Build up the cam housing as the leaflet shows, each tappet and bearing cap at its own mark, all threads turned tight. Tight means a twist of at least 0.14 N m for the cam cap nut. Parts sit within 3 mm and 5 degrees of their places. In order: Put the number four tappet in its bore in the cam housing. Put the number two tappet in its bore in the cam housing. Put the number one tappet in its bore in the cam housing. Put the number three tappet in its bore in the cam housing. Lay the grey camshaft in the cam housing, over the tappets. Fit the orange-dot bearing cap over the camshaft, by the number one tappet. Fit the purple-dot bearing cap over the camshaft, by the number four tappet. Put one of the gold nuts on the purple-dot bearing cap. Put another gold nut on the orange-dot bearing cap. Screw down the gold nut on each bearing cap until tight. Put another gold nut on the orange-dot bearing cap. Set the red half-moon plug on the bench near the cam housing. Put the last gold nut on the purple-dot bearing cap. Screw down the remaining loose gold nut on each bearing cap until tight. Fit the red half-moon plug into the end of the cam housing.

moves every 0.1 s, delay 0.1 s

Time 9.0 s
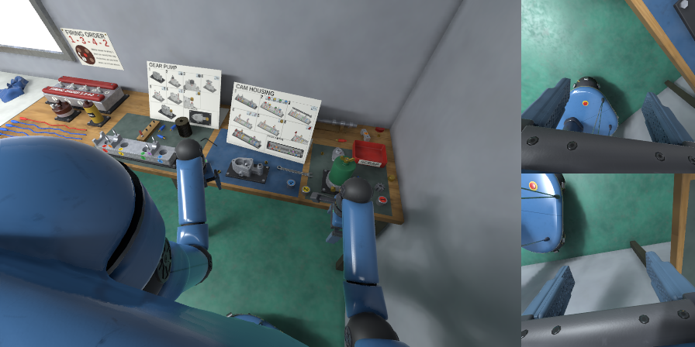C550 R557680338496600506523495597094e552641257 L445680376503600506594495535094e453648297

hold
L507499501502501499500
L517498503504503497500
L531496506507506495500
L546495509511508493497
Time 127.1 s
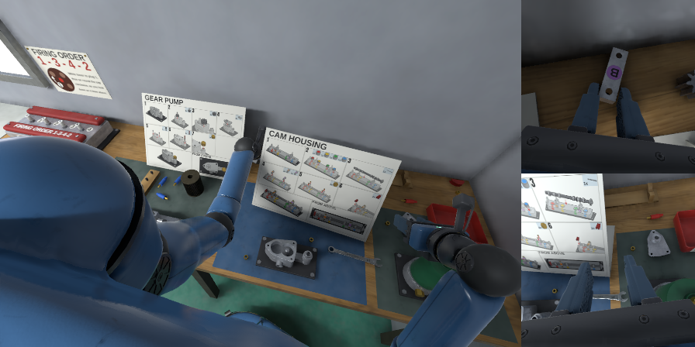C550 R590630318511570571599499485042e558650231 L508684426540574554580500441026e467639317

hold
hold
L501499501500501500500
L504498504
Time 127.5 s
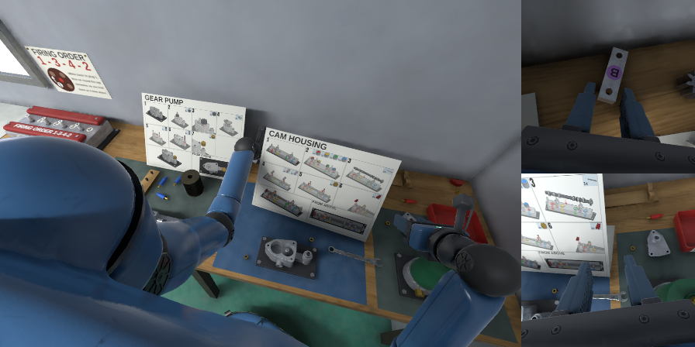C550 R590630318511570571599499485042e558650231 L508684426540574554580500440034e467639317

L506497507501502499500
L507496509502502499500
L507497508502502499500
L507497507
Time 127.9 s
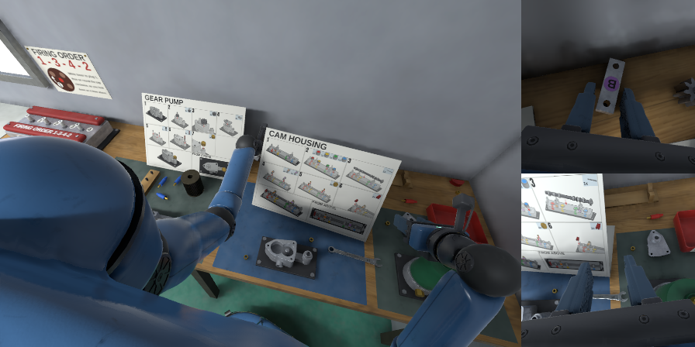C550 R590630318511570571599499485042e558650231 L511683430543573554578500438034e468636320

L504497505501501500500
hold
L500500500500500500466
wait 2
L500499500500500499500
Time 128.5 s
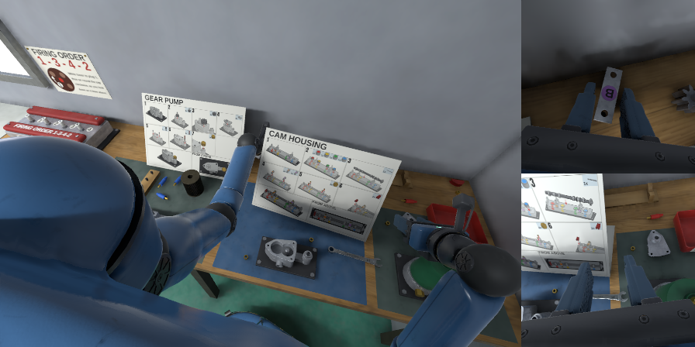C550 R590630318511570571599499485042e558650231 L512683431543572554578501437034e468635322

hold
hold
L500500499
hold
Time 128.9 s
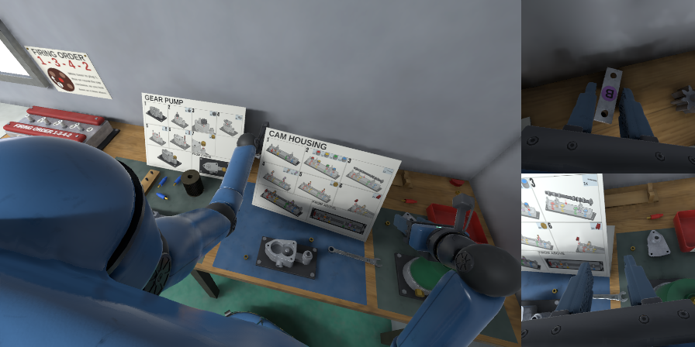C550 R590630318511570571599499485042e558650231 L512682431544572554578500437022e468635322

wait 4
L500501499
hold
hold
R502502502499495496500 L500497495500502500500
R504504504497489492500 L501492491500504501500
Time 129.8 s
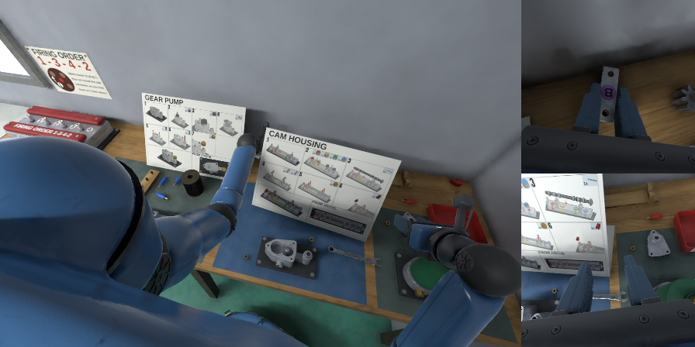C550 R590630318511570570599497488042e558650231 L512682430544572554577500436022e468636321

R506506507496483487500 L501484491500506501500
R508508509495476483500 L502478493499507500500
R510510510494471480500 L503473496499507500500
R511512511493468479500 L503470499498507500500
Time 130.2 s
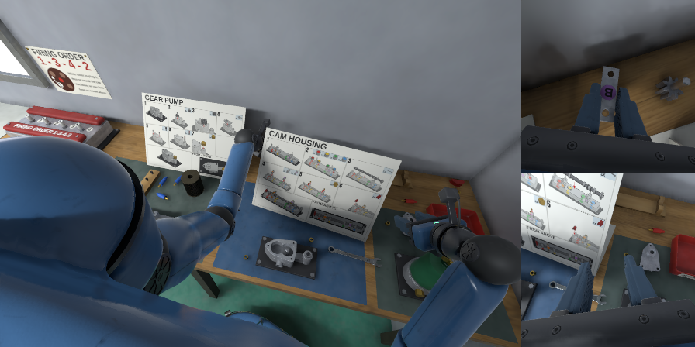C550 R594634322505574567594473523042e561649235 L513673427548573549571500429022e467636321

R510512512493467479500 L503470501497506501500
R510512512494467479500 L503471501497506502500
R510512511495466479500 L504470501496505502500
R510512510495465480497 L504470501495504502500
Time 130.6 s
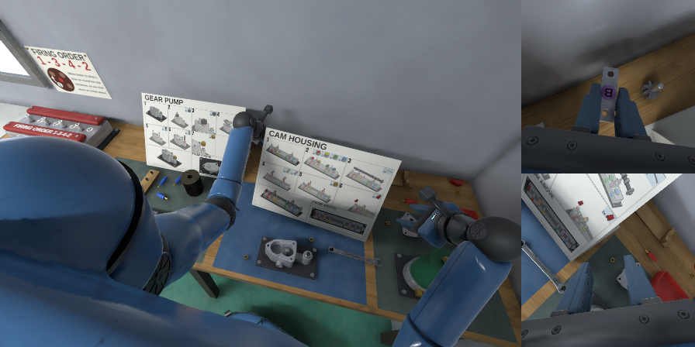C550 R598640327496580559557453567042e567646242 L514660427551576540564498423022e468632327

R510511510494465481500 L504471501494502503500
R510512511494465481500 L503472501493500504500
R509512511495464481495 L502471501494498503500
R508512510495464482495 L501470500496497502500
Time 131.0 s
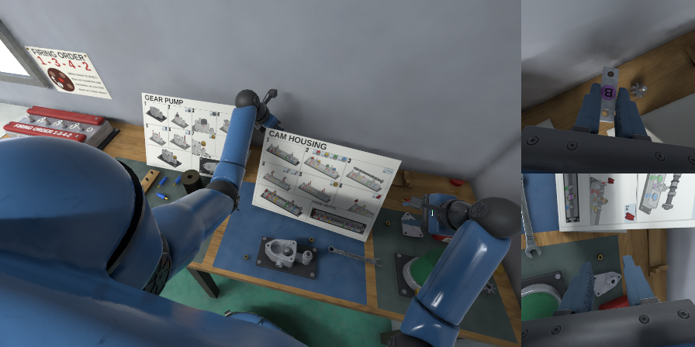C550 R603646332491587548499452587036e572641250 L516647428547582533564494423022e471624334

R507512509495464483500 L498470496498497501500
R507512509496464484500 L494470494499498499500
R507512508496463485500 L491472491501499498500
R507512508496463485496 L490474488503499498500
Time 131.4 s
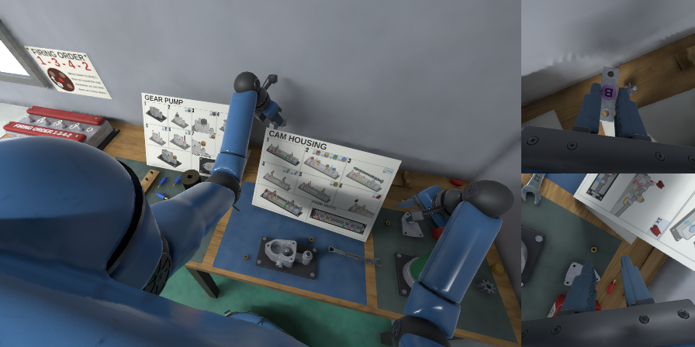C550 R606651336489593536442465573034e575637257 L514634425546582533566493426022e471622336

R506512508496463486500 L488473483504499497500
R505512508496462487500 L486470479504500497500
R505512507496461487500 L487465476506500496500
R505512506497461488500 L489463474507501495500
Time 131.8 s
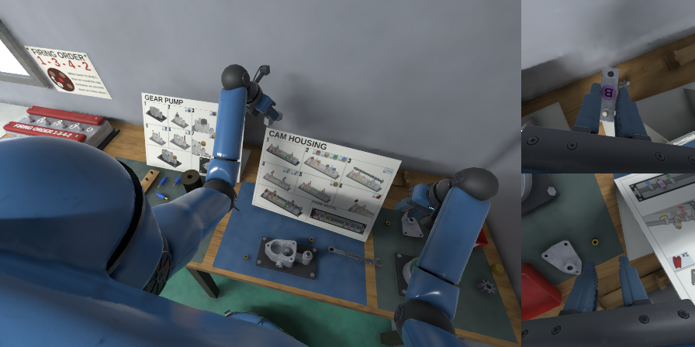C550 R609657340491597523405485528030e577632263 L508621416550577540567495426022e468627332

R504512506497461490500 L491468469507501495500
R503512506497461491497 L494475463507502494500
R503512505497461492500 L499485457506502494500
R503512504497461493497 L503493454505503496500
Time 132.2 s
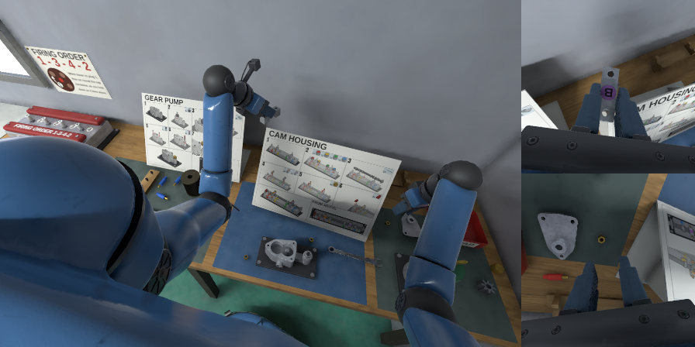C550 R610663342493599514405498470030e577629267 L505610401556568547565498424022e464633325

R502513503496461493497 L508501454504504498500
R502513503496462494500 L511508454502504499500
R501512503496466495500 L513514456501504500500
R501511502496471495500 L514517458500504500500
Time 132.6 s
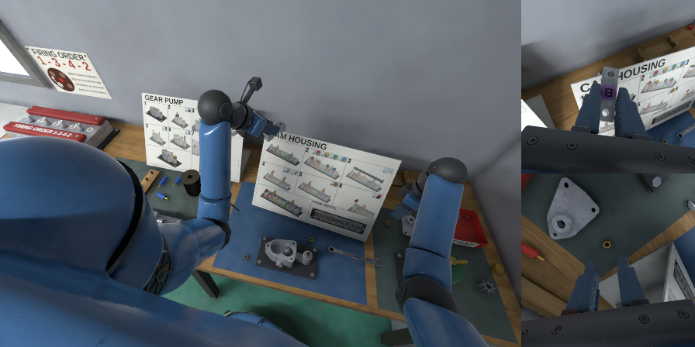C550 R611669344497600504436501423027e577625271 L509613380560565546561500421022e465642311

R501512501497479497500 L515521459499503501500
R500514500498487498500 L515524461498503502500
R501515499499493499500 L515529465498503502500
R500515499 L514532469498503502500
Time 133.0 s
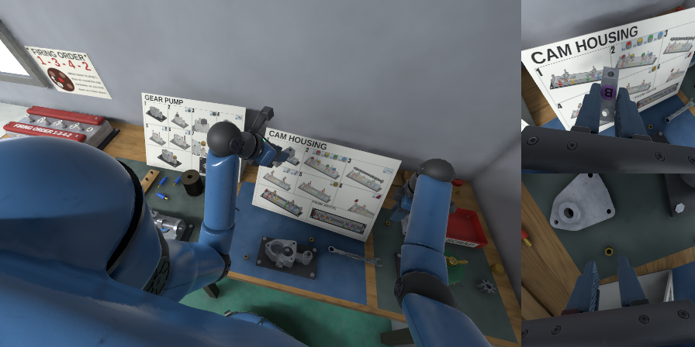C550 R612675344500600500456500410027e577624273 L515624364560567543558500418022e464649294

R500509500 L512532474498503503500
L510529480498502503500
L507522486
L504514491499501501500
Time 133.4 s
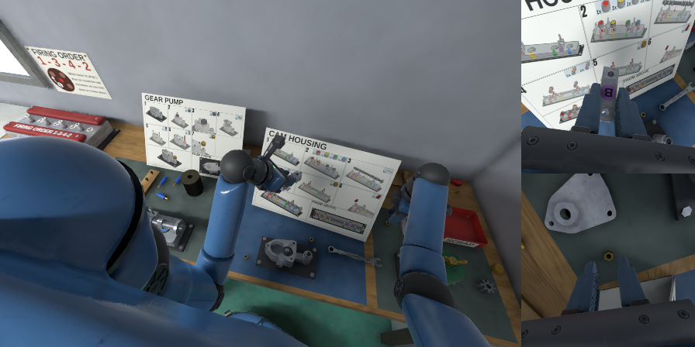C550 R612678344500600500456500410027e577625272 L520637354559571539555500417022e461651280

hold
R500500500 L500501499
hold
hold
hold
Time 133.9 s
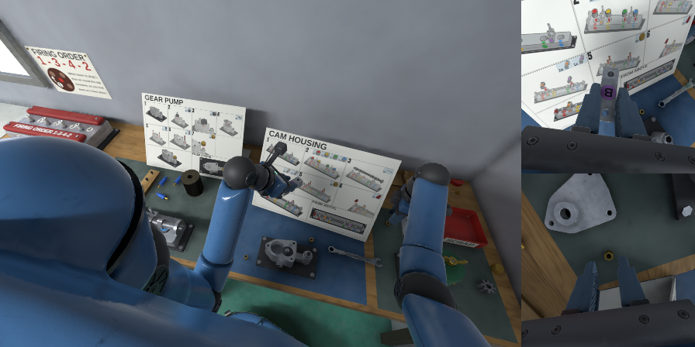C550 R612678344500600500456500410027e577625272 L520638353559571538555500416022e460652279

hold
hold
R499500499
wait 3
R500503500500502499500
R500506500500504499495
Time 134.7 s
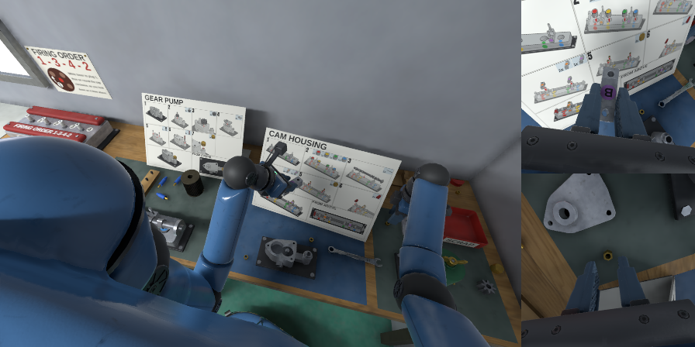C550 R611678344500600500456500410027e576625272 L520638353559571538555500416022e460652279

R499511500500506500500
R500514500500507500494
R500515499500505500500
R500515499500503500500
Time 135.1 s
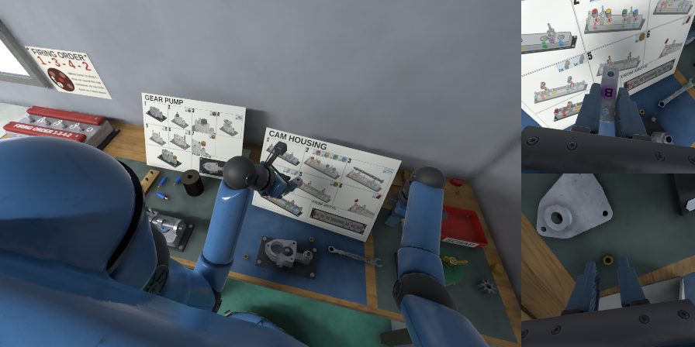C550 R611683344500600500448500415021e576625272 L520638353559571538555500416022e460652279

R500513500500502500500
R500510500
hold
R500501500500500500479
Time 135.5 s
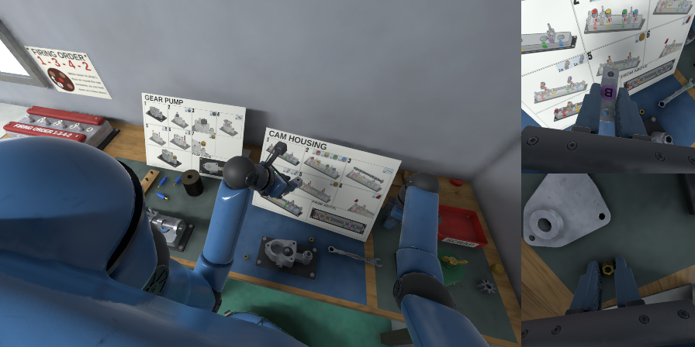C550 R611689344500600500446500416021e576625272 L520638353559571538555500416022e460652279

hold
R500499500500499500500
hold
hold
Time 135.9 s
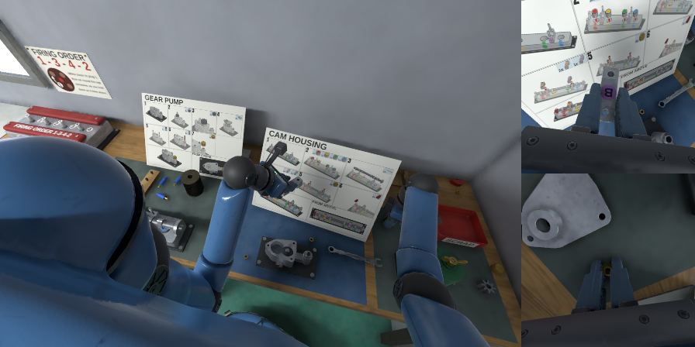C550 R611689344500600500447500415012e576625272 L520638353559571538555500416022e460652279

R500500499
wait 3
R500498500 L500498500
R500491500e500491501 L500491500e499492499
R500483500e500482501 L500483499e499483498
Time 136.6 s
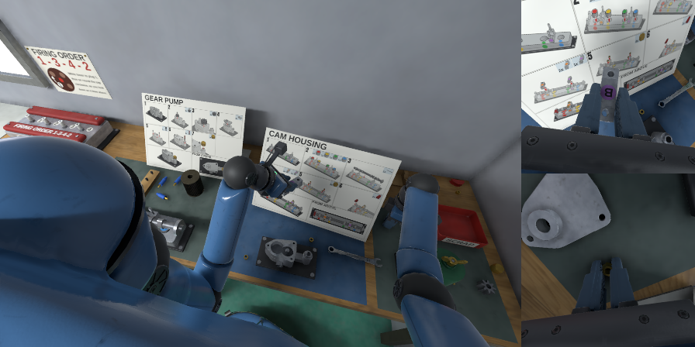C550 R611688344500600500447500415012e576624272 L520638353559571538555500416022e460651279

R500477500e500478500 L500477499e500479500
R499474499e500480500 L499474499e501479503
R499474500e500480500 L500474500e501479503
R500478500e500479500 L500477500e500479501
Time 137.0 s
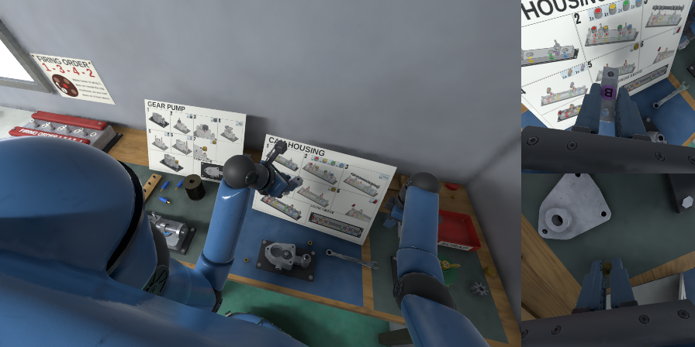C550 R611687344500600500447500415012e576624272 L520637353559571538555500416022e461650280

R500480500e500479500 L500480500e499480499
R500484500e500479500 L500483500e498480496
R500491500e500484501 L500490500e497485494
R500497499
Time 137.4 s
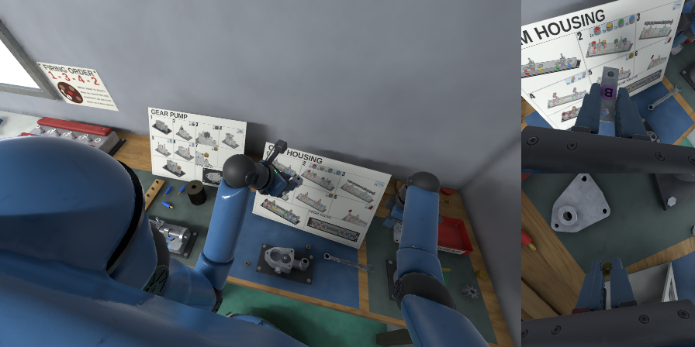C550 R611688344500600500447500415012e576624272 L520638353559571538555500416022e460651279

hold
hold
hold
R501499500
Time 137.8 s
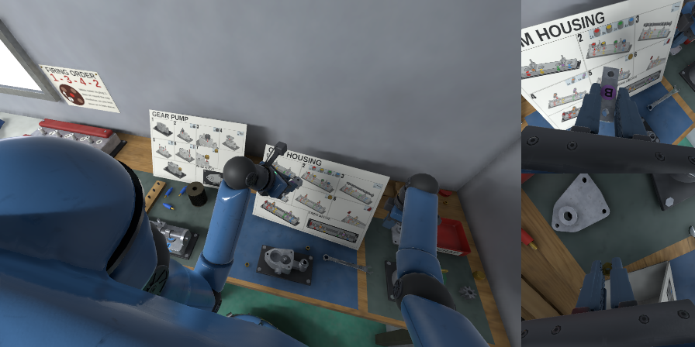C550 R611689344500600500447500415012e576625272 L520638353559571538555500416022e460652279

R503496497501498498500
R506491493503495494500
R512485486505491489500
R518479480507487485500
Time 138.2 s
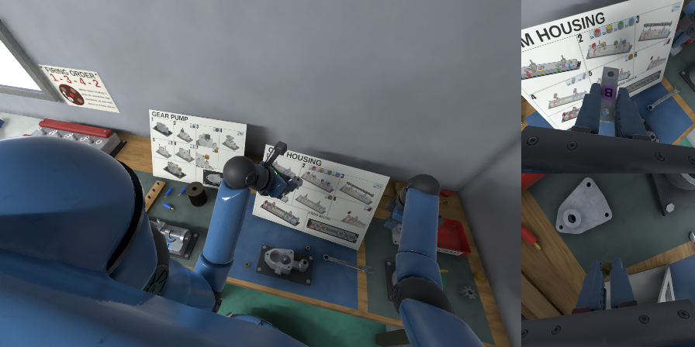C550 R613686342507600503452506413012e574631266 L520638353559571538555500416022e460652279

R523472474508483480500
R525466469509481476500
R526463464507480474500
R526461461504479472500
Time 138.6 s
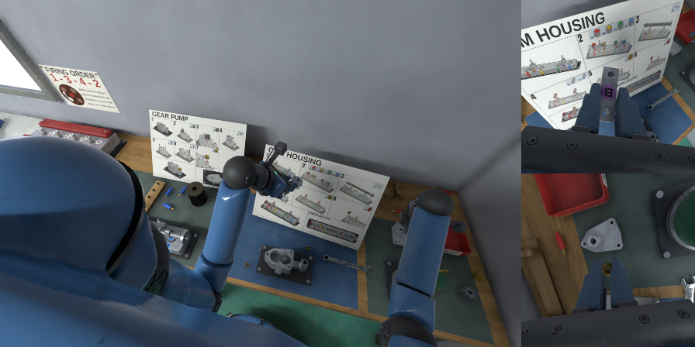C550 R623673330534592521481528406012e566644247 L520638353559571538555500416022e460652279

R523462457500479472500
R520465453497480474500
R513471449494484479500
R505477445491488485500
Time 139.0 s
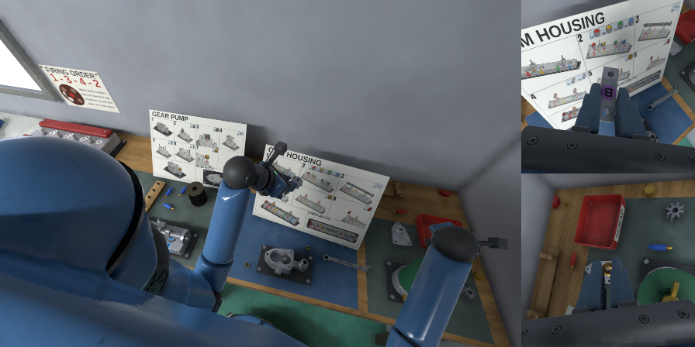C550 R632657310558574534522526406012e557651228 L520638353559571538555500416022e460652279

R499484443489491491500
R495489443489494496500
R493493449490496498500
R493496457491497500500
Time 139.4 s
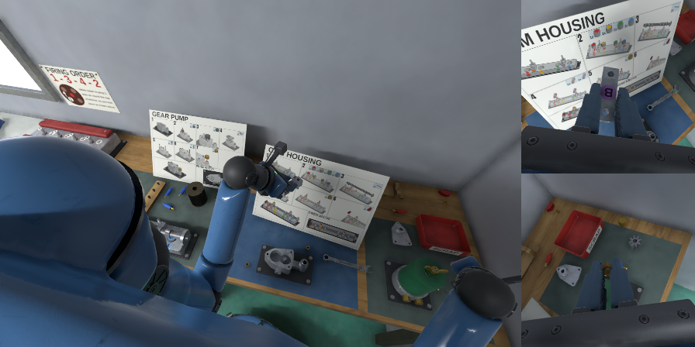C550 R631651285563571531536509407012e549652215 L520638353559571538555500416022e460652279

R495498468493498500500
R496499479495499500500
R498499490
hold
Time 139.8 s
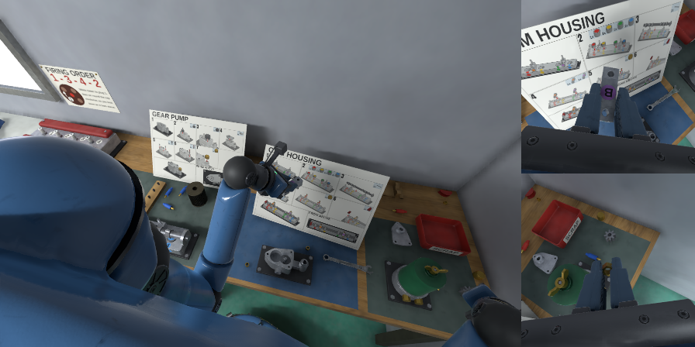C550 R629650273562574526539500408012e545652211 L520638353559571538555500416022e460652279

R500500500
hold
hold
B499501505
B498503514
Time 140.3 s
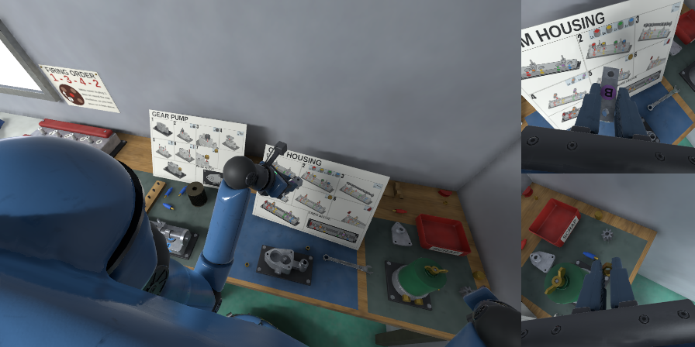C550 R628650272562574526539500408012e545652212 L520638353559571538555500416022e460652279

B496506526
B494508537
B492511547
R498498500500500500500 B491512555
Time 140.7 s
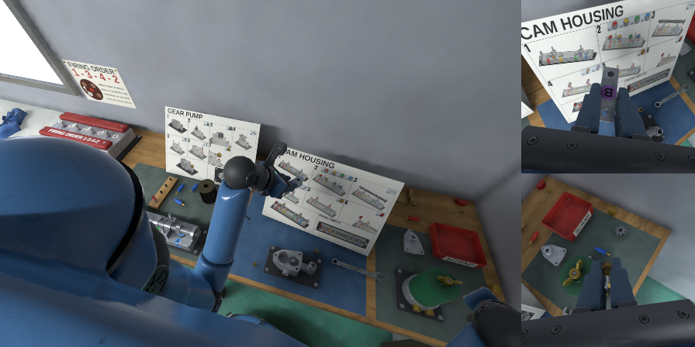C550 R628650272562574526539500408012e544652212 L520638353559572538555500416022e458652278

R498499499 B490514563
B489514569
B488515573
B488515575
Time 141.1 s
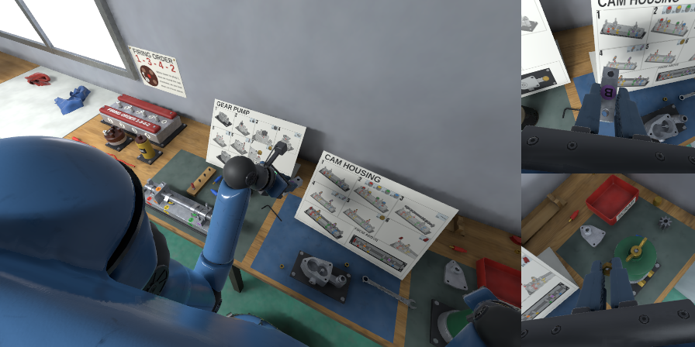C550 R628650272562574526539500408012e544652213 L520638353559571538555500416022e457652278

B488516576
B488516574
B489515571
B490514566
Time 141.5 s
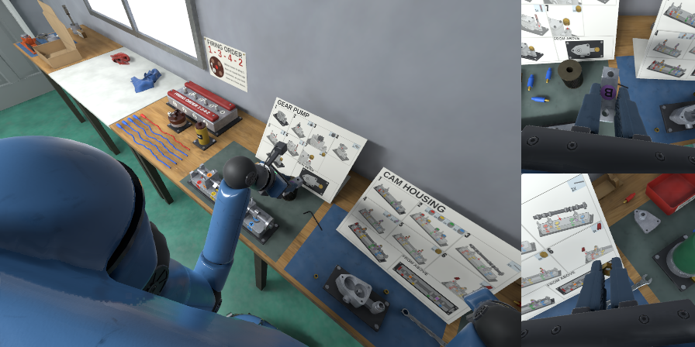C550 R628650272562574526539500408012e545652213 L520638353559571538555500416022e458652278

B491512559
B492511550
B493509541
B495506531
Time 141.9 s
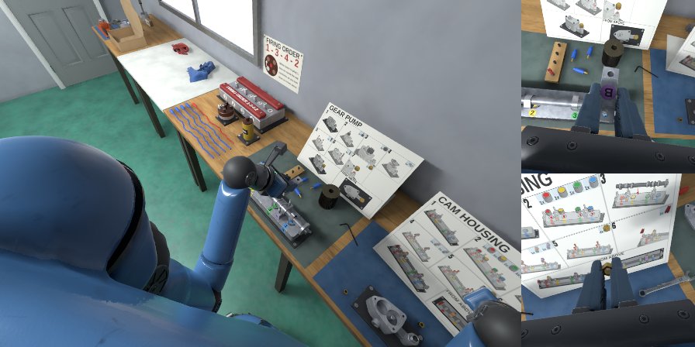C550 R629650272562574526539500408012e545652212 L520638353559571538555500416022e459652278

B497504520
B499502509
hold
hold
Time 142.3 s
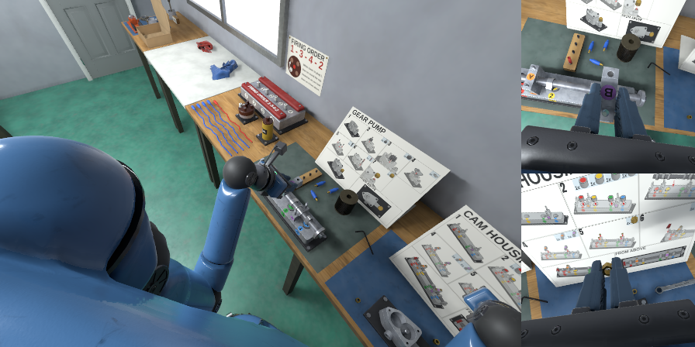C550 R629649272562574526539500408012e546652211 L520638353559571538555500416022e461652279

R501500500
hold
hold
L504506501
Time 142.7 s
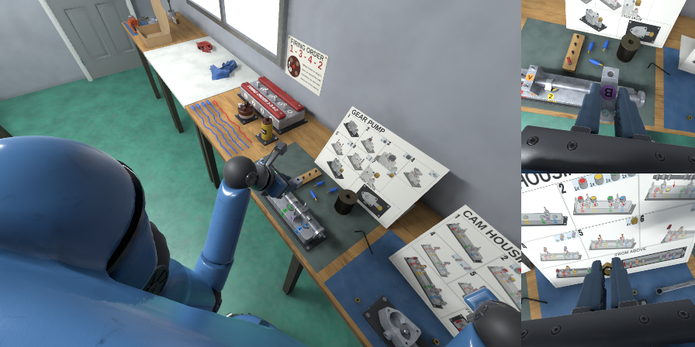C550 R628650272562574526539500408012e545652211 L520638353559571538555500416022e460652279

L510514503500500499500
L517523505500501498500
L522531507
L522539507
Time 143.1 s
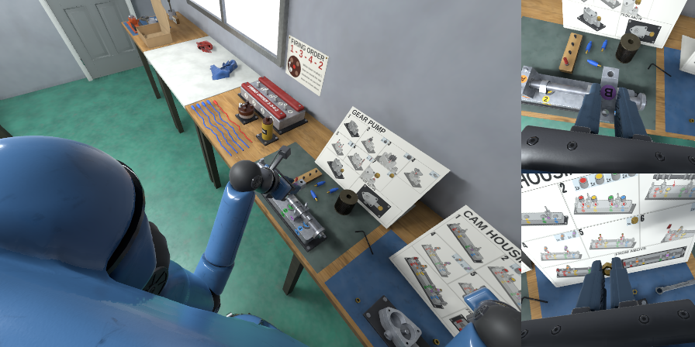C550 R628650272562574526539500408012e545652211 L526646355560571537554499416022e459652276

L520543506501500500500
L513541504501500501500
L505536501500501502500
L501526500
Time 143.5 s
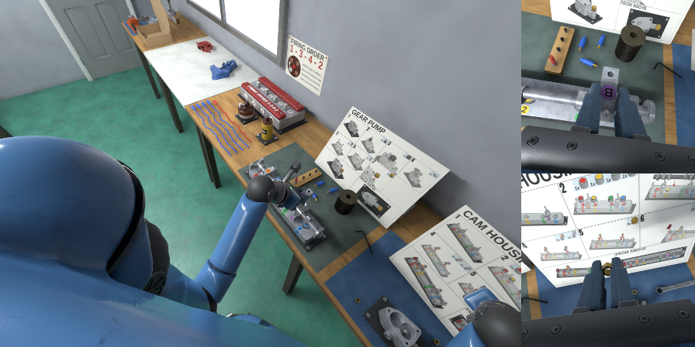C550 R628650272562574526539500408012e545652211 L533665357559571537553500416022e457652272

L500516500
L500508499
hold
hold
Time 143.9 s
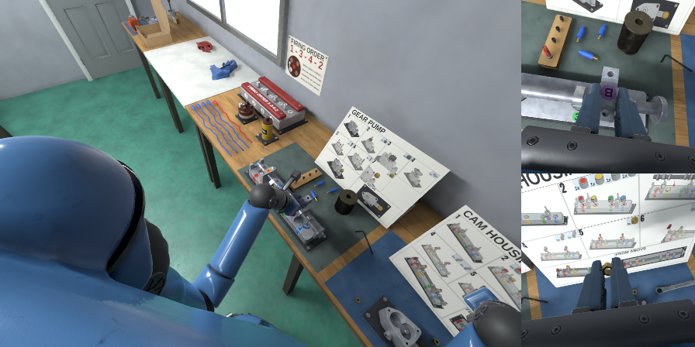C550 R628650272562574526539500408012e545652211 L533671357559572537553500415022e457652271

hold
hold
hold
L500499501
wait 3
L500502499
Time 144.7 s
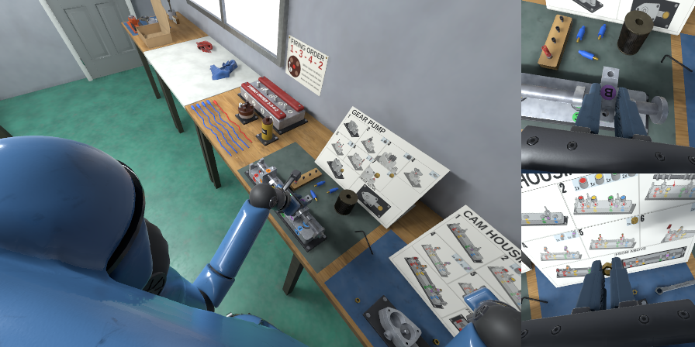C550 R628650272562574526539500408012e545652211 L533671357559572537553500415022e457652272

L500504499500499501500
L500504499
L500504500500500500500
hold
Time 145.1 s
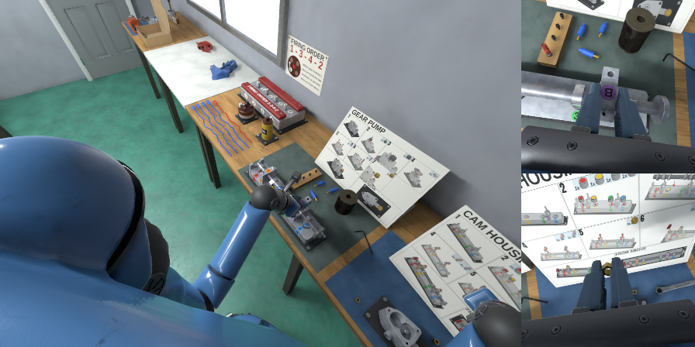C550 R628650272562574526539500408012e545652212 L533673357558572538554501416022e457652271

hold
hold
L500504499
L500509499
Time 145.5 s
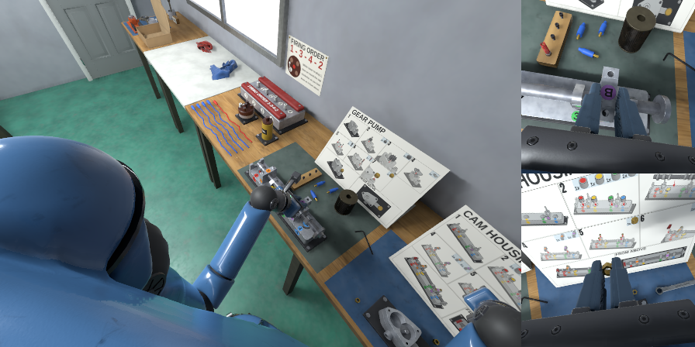C550 R628650272562574526539500408012e545652211 L533674357558572537554500416022e456652271

L500514499
L500515500
L500513500
L500510499500500500510
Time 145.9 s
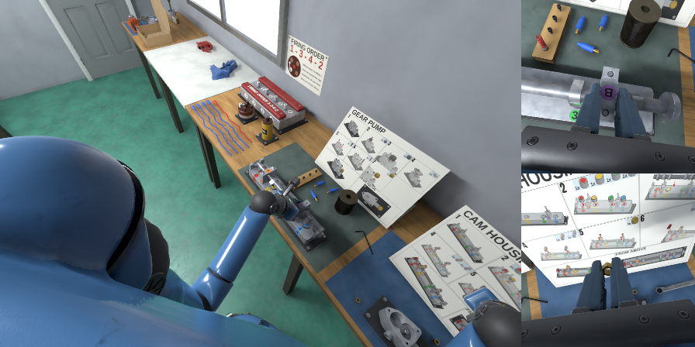C550 R628650272562574526539500408012e545652211 L534680357558572537554500416022e456652270

L500505500500500500507
L500502499
hold
L500500500
